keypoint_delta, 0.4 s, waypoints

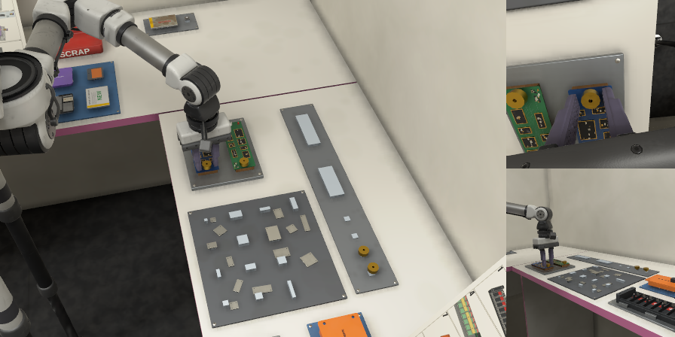R -112 981 948, 0 100 0, -94 0 -34, 29. Base. Camera 1018, 0 73 69, 100 0 0

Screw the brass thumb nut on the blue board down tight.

R500500500468500530532500470
